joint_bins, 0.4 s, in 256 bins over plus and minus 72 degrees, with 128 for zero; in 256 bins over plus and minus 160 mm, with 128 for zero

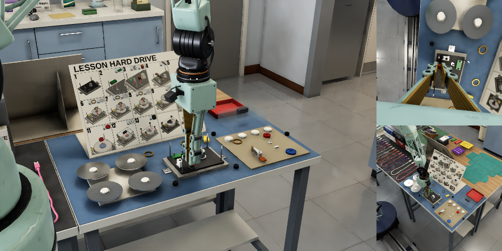R joints -12 55 115 -1 11 36, 702 142 54, 0 0 -100, 40 92 0, 11. Torso joints 288. Base. Camera -110 -517 665, 69 57 -44, 64 -77 0

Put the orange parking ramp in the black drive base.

128 129 128 129 127 127 0 128 128 128 128
